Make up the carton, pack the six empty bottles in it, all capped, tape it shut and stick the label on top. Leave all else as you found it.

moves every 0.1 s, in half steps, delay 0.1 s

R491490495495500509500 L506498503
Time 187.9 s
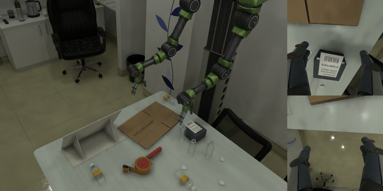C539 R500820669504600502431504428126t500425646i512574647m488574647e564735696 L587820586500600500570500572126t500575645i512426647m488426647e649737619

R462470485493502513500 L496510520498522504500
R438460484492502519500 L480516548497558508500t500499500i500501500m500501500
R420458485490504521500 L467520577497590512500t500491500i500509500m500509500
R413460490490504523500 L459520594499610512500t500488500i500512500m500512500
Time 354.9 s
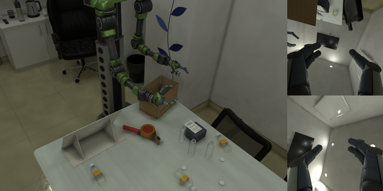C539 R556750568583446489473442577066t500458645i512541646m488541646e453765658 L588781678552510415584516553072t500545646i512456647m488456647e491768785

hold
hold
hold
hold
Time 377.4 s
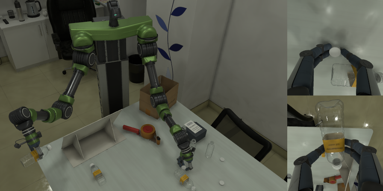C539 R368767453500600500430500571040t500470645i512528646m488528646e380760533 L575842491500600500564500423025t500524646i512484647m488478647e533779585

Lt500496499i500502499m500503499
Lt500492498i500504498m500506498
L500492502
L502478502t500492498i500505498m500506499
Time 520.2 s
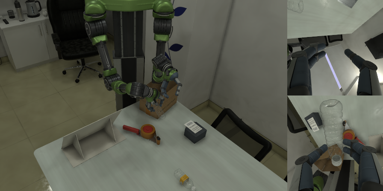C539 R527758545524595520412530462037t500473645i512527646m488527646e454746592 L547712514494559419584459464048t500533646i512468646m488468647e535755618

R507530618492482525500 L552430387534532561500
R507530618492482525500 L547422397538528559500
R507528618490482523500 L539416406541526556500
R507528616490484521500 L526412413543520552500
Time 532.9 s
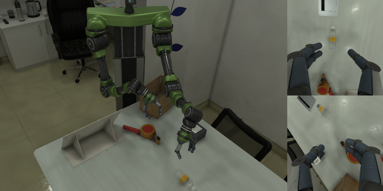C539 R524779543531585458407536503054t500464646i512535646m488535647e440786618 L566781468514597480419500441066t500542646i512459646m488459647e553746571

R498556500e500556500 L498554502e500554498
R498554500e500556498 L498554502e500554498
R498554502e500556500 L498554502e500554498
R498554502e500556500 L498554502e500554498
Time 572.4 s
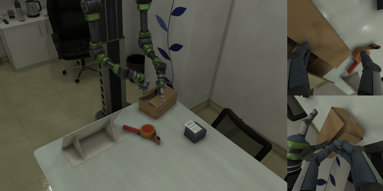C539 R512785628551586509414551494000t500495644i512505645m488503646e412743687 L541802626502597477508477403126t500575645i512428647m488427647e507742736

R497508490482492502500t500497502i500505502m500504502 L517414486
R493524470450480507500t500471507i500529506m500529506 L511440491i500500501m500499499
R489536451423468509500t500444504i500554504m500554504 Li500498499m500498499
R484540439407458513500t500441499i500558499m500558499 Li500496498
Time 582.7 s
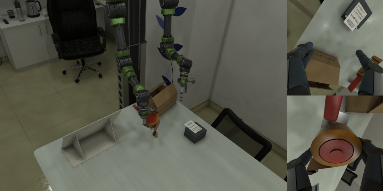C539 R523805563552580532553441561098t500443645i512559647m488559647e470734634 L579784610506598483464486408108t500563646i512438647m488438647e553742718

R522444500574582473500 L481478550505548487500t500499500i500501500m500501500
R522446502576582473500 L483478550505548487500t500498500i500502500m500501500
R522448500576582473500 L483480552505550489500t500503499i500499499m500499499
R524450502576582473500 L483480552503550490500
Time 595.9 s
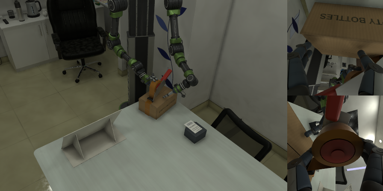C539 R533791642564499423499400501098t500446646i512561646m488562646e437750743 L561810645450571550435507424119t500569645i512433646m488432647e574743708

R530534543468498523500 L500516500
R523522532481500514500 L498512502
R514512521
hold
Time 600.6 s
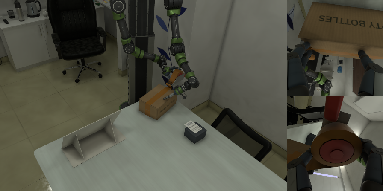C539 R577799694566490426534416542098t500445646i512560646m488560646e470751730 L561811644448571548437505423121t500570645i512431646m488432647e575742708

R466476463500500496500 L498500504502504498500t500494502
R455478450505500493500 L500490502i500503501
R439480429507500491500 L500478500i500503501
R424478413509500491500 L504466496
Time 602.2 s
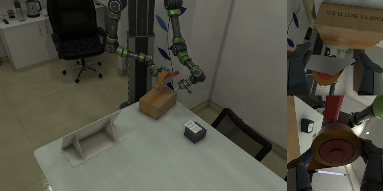C539 R549780661565491425527410533098t500444646i512560646m488560646e436751732 L568792637449571549435507424119t500568646i512432647m488432647e578740704

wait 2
L496498502
R496498502
hold
L498498502
R498498502
hold
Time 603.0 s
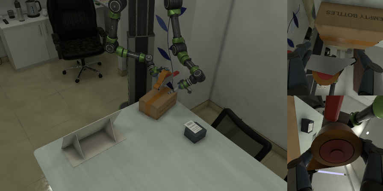C539 R549781661565491425527410533098t500444646i512560646m488560646e436751732 L568792637449571549435507424119t500568646i512432647m488432647e578740704

hold
B501499503
B504496510
L498498502 B509491520
B514486531
B519482542
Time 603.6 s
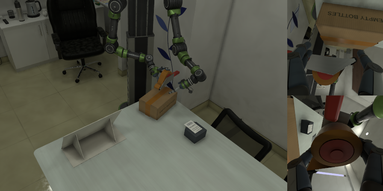C539 R552780660569491428525410535098t500444646i512560646m488560646e435751725 L572792638447571547439506421119t500568646i512432647m488432647e578740704

B523478551
B527475559
B530473566
B533471573
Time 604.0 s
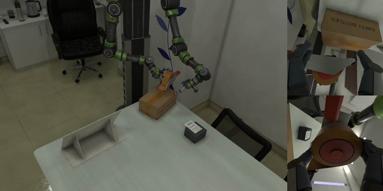C539 R558781657578491438520410538098t500444646i512560646m488560646e434751701 L581792637441571539451507413119t500568646i512432647m488432647e579740704

B535469578
R500498502 B537467581
B538466583
B539465584
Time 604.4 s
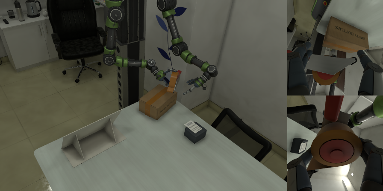C539 R570781654590491457511410541098t500444646i512560646m488560646e439751669 L597792641434571525472506404119t500568646i512432647m488432647e579740705

B538466584
B537467582
B536469579
B534470574
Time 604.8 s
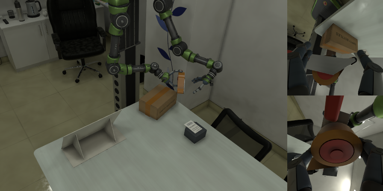C539 R582781654598491480501410543098t500444646i512560646m488560646e452751638 L612792647430571508495507400119t500568646i512432647m488432647e580740706

B531472568
B527475561
B523478553
B519482543
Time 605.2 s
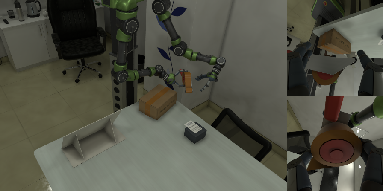C539 R593781657600491499493410542098t500444646i512560646m488560646e466751617 L623792656429571495514507401119t500568646i512432647m488432647e580740707

B515485533
B510490523
B505494513
hold
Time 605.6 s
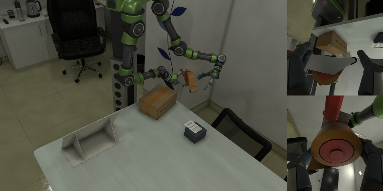C539 R597781658599491508489410541098t500444646i512560646m488560646e473751609 L628792660430570488523507403119t500568646i512432647m488432647e580740708

hold
hold
hold
R500498498502500500500
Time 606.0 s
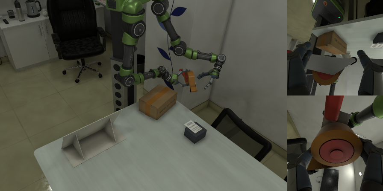C539 R597780659599491508489410541098t500444646i512560646m488560646e473751609 L627792661430571488523506403119t500568646i512432647m488432647e580740707

hold
hold
hold
hold
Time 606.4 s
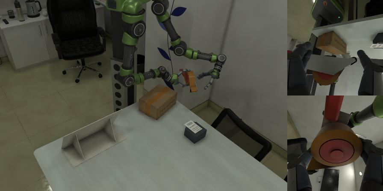C539 R597781659599491508489409541098t500444646i512560646m488560646e473751609 L628792660430571488523507403119t500568646i512432647m488432647e580740707

R498498500
R498508500e500510502 L498508500e504508500
R498524500e500528502 L498526500e504526500
R498544500e500544502 L498544500e504542500
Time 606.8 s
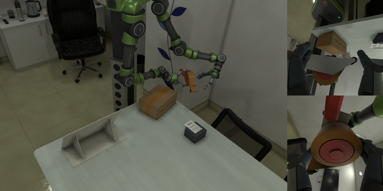C539 R597781659599491508489409541098t500444646i512560646m488560646e473752609 L627793660430571488523507403119t500568646i512432647m488432647e580741707

R498556500e500554502 L498556500e502552500
R498558500e500556502 L498558500e502554500
R498548500e500556500 L498550500e502554500
R498532500e500540500 L498532500e502540500
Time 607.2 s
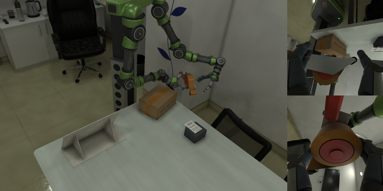C539 R597790659599491508489409541098t500444646i512560646m488560646e473761609 L627802660430570488523507403119t500568646i512432647m488432647e580750707

hold
hold
R496498500
hold
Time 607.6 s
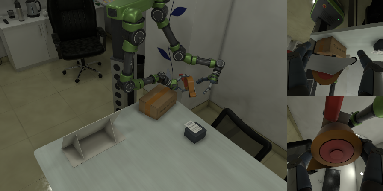C539 R597793659599491508489409541098t500444646i512560646m488560646e473764609 L627805660430571488523507403119t500568646i512432647m488432647e580753707

hold
hold
R507500449495506509500t500535497i500466500m500465500
R517502400492512517500
R525500359490520521500
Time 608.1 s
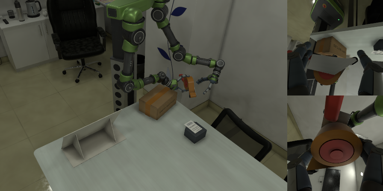C539 R598794653600495506493410543098t500444645i512559647m488559647e471764609 L628805661430571488523507403119t500568646i512432647m488432647e580752707

R526496351494522517500
R524492351497524512500
R525488353501526508500
R525488353502530504500
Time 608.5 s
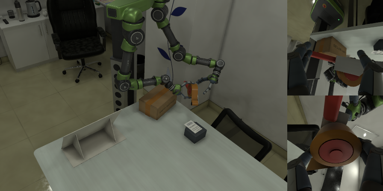C539 R603793625600504492507411545098t500443645i512558647m488559647e467763614 L628805660430571488523507403119t500568646i512432647m488432647e580753707

R525488353504532502500
R525492353504536500500
R520496351504536500500
R518502352502538502500
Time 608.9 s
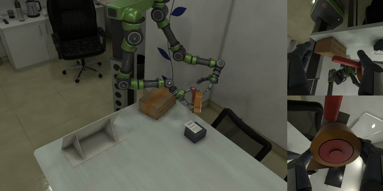C539 R607793604597505476515410542098t500443645i512558647m488559647e469764619 L628805660430571488523507403119t500568646i512432647m488432647e580753707

R514506352502540502500
R510512352502542504500
R506516353503542506500
R500520353503544510500
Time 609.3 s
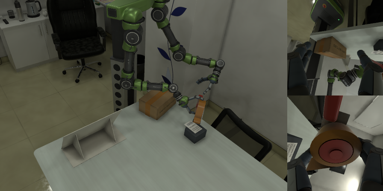C539 R609794580589507456525410536098t500443645i512558647m488559647e478765621 L628805660430571488523507403119t500568646i512432647m488432647e580753707

R494522354503544512500
R487524357503546516500
R479526359504546518500
R469526362506546522500
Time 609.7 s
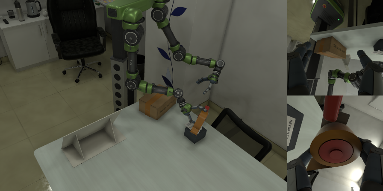C539 R607799556575514436540412527098t500443645i512558647m488559647e489766620 L628805660430571488523507403119t500568646i512432647m488432647e580753707

R461526365506546524500
R452524370508546525500
R442522375511546527500
R433518380513546529500
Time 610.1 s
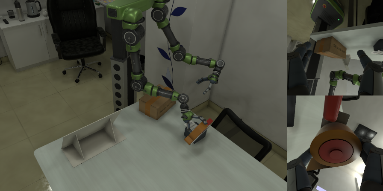C539 R598805532552528419558419509098t500443645i512558647m488558647e500765615 L628805660430571488523507403119t500568646i512432647m488432647e580753707

R423514387513546531500
R414512394517544533500
R413508404517540533500
R434504434514530523500
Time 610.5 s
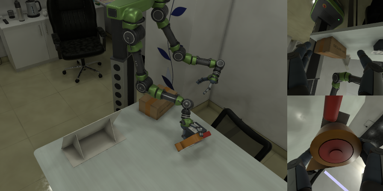C539 R584807514526542413571431487098t500443645i512558647m488558647e509762607 L628805660430571488523507403119t500568646i512432647m488432647e580753707

R461500465509516513500
hold
hold
hold
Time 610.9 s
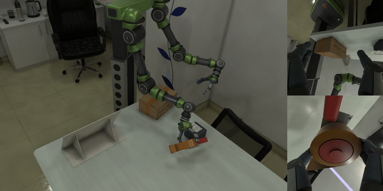C539 R581808511520546413573434482098t500443645i512558647m488559647e511761604 L627805660430571488523507403119t500568646i512432647m488432647e580753707

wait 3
R500496502t500538497i500469500m500468500
hold
hold
R460494478507512511500
R419492453516524521500
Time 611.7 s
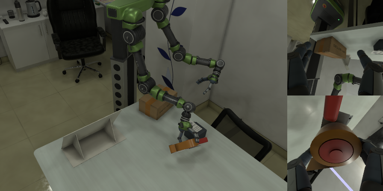C539 R581808511520546413573434482098t500443645i512558647m488559647e511761604 L627805660430571488523507403119t500568646i512432647m488432647e580753707

R387492432525532528500
R377496431531534529500
R375498435535530527500
R374500441538526523500
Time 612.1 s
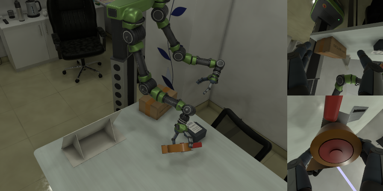C539 R562808500495561421577452459098t500443645i512558647m488559647e514758596 L627805660430571488523507403119t500568646i512432647m488432647e580753707

R373502448542520518500
R371504454543516514500
R374508460545510512500
R376514465545504508500
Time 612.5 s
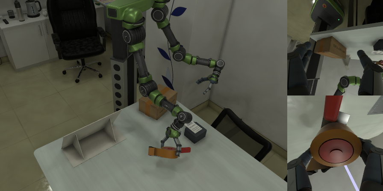C539 R541810492482577438576471442098t500443645i512559647m488559647e512755586 L627805660430571488523507403119t500568646i512432647m488432647e580753707

R381520469545496504500
R383528475546488502500
R390536480546478498500
R398544485548468498500
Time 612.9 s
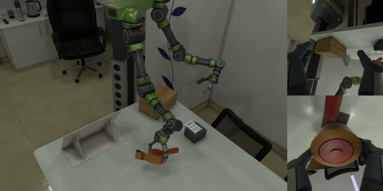C539 R522815488483590459580488441098t500443645i512559647m488559647e507753578 L627805660430571488523507403119t500568646i512432647m488432647e580753707

R409558494548454496500
R422566501548446496500
R446576507534458497500
R472574507520476498500
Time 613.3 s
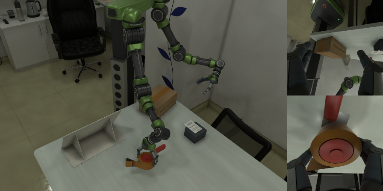C539 R509826487494598481592498461098t500443645i512559647m488559647e503750572 L627805660430571488523507403119t500568646i512432647m488432647e580753707

R491564507
R498546504
R498530504
R498518502
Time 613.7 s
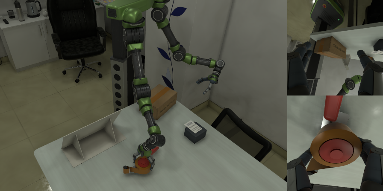C539 R508835488494599484594500465098t500443645i512559647m488559647e503747567 L627805660430571488523507403119t500568646i512432647m488432647e580753707

hold
R498504504t500528499i500476501m500475501
Rt500510501i500492501m500492501
R500498502t500499500i500501500m500501500
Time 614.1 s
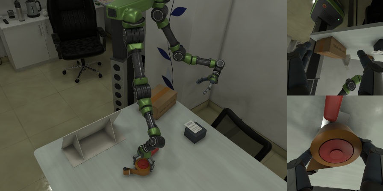C539 R508838488494599484594500465099t500443645i512559647m488560647e504747566 L627805660430571488523507403119t500568646i512432647m488432647e580753707

Rt500498500i500502500m500502500
R500496502t500497500i500503500m500503500
Rt500497500i500504500m500504500
Rt500487500i500510500m500510500
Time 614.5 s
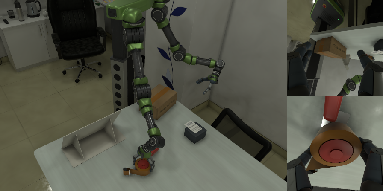C539 R508838488495599484594499465106t500440645i512562647m488563647e504746566 L627805660430571488523507403119t500568646i512432647m488432647e580753707

Rt500486500i500507500m500506500
Rt500492500i500503500
Rt500499500
Rt500503500
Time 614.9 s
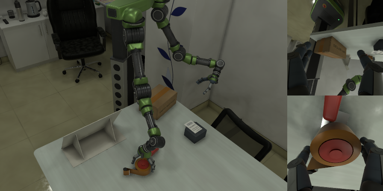C539 R508838488494599484594500465122t500429645i512569647m488569647e504746566 L627805660430571488523507403119t500568646i512432647m488432647e580753707

hold
Rt500501500
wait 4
R498496504
hold
hold
hold
R498480504t500499500i500502500m500501500
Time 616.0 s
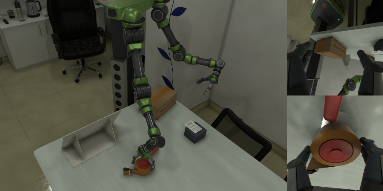C539 R508837488494599484594500465122t500429645i512569647m488569647e504747566 L627805660430571488523507403119t500568646i512432647m488432647e580753707

R498460504
R498430504m500501500
R498408504
R498388504
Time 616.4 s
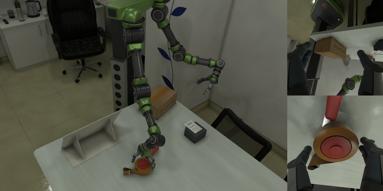C539 R508831488494599484594499465125t500428645i512571647m488570647e502750571 L627805660430571488523507403119t500568646i512432647m488432647e580753707

R503386510498500500500
R528420542489504495500
R559462575479508490500t500505500i500496500m500496500
R582496609470512483500t500513500i500488500m500488500
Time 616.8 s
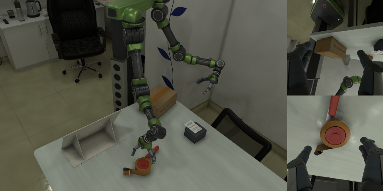C539 R510815491496598481593497464125t500429645i512571647m488570647e501755579 L627805660430571488523507403119t500568646i512432647m488432647e580753707

R594506622468514481500t500513500m500488500
R594506628468514477500t500512500i500489500m500489500
R594504628472514475500t500512500i500489500m500489500
R590502628473512472500t500512500i500489500m500488500
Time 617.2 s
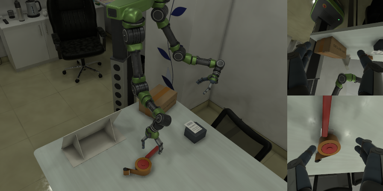C539 R527816512505592462588478459092t500446645i512555647m488555647e498763601 L627805660430571488523507403119t500568646i512432647m488432647e580753707

R590500628477512470500t500512500i500489500m500489500
R588498628481512470500t500512500i500489500m500488500
R590494628485512469500t500512500i500489500m500488500
R590492628487512467500t500512500i500488500m500488500
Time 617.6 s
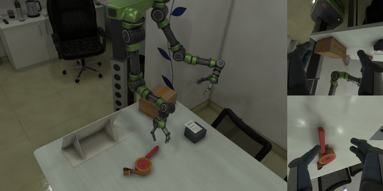C539 R540815529514586451582462457067t500459645i512544647m488542647e490765617 L627805660430571488523507403119t500568646i512432647m488432647e580753707

R590492628491510467500t500512500i500488500m500488500
R588490626493510467500t500512500i500488500m500488500
R588490624495510466500t500505500i500488500m500489500
R588490624497510466500t500505500i500494500m500494500
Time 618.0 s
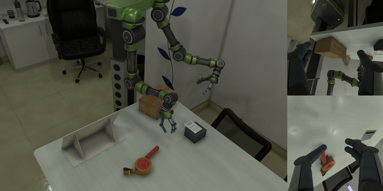C539 R555814549525579444571446455039t500473646i512530647m488528647e483765623 L627805660430571488523507403119t500568646i512432647m488432647e580753707

R590490624499508464500i500494500m500496500
R592488624499508464500t500508498i500495498m500495498
R594488624500508462500t500501500i500498500m500498500
R594488624502508462500i500499500
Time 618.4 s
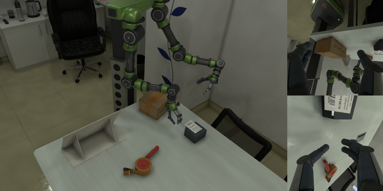C539 R572811571538571441555431452026t500479645i512522646m488521646e478765623 L627805660430571488523507403119t500568646i512432647m488432647e580752707

R587490618502508462500m500501501
R564492586503506472500
R535496549
hold
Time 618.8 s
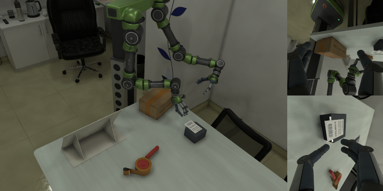C539 R584810587547564439540424450029t500477645i512522647m488522647e479765621 L628805660430571488523507403119t500568646i512432647m488432647e580752707

hold
hold
hold
hold
hold
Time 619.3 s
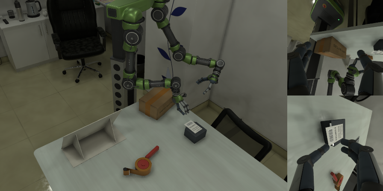C539 R584810587547564440540424449029t500477645i512522647m488522647e479765621 L627805660430571488523507403119t500568646i512432647m488432647e580753707

R500500498
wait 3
R498500500
hold
hold
R507530491
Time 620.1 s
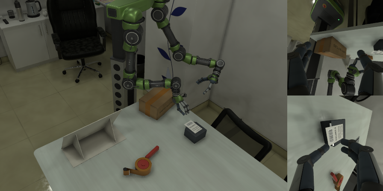C539 R584810587547564440540424449029t500477645i512522647m488522647e479765621 L627805660430571488523507403119t500568646i512432647m488432647e580753707

R518560482
R531584469
R537582462
R529562467
